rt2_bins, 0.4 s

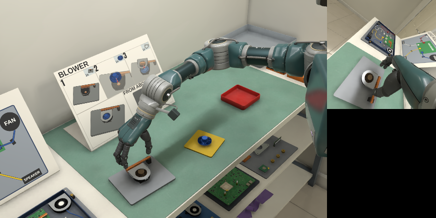R 598 51 88, 0 1 -100, 69 73 1, 74, tips 15 2 125, 24 91 126, 6 91 125, -10 40 66, -21 39 60. Base. Camera 352 823 832, 16 -80 -58, -99 -16 -5

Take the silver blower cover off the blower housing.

0 127 127 122 127 127 128 59 128 128 128 128 128 128 128 128 128 128 128 128 128 128 128 128 128 128
